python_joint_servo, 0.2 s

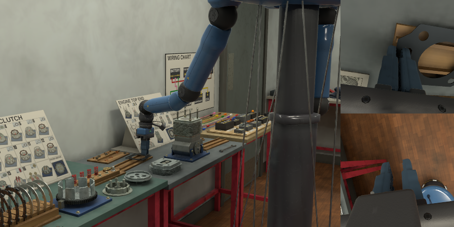R joints 32 -14 143 1 -98 20, 364 -390 1064, 44 -26 -86, -74 -65 -18, 17. L joints 28 25 52 -5 -79 24, 496 458 805, -7 6 -100, -77 63 9, 7. Torso joints 783. Base. Camera -1556 812 1349, 96 -23 -17, -23 -97 0
right.servo_j([0.556, -0.247, 2.493, 0.009, -1.704, 0.348])
right.gripper.move(0.017)
left.servo_j([0.490, 0.436, 0.912, -0.084, -1.382, 0.413])
left.gripper.move(0.007)
torso.move(0.783)
base.move(0.000, 0.000, 0.000)

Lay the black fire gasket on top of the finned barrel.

right.servo_j([0.557, -0.248, 2.493, 0.010, -1.704, 0.347])
left.servo_j([0.490, 0.421, 0.976, -0.084, -1.430, 0.410])
left.gripper.move(0.000)
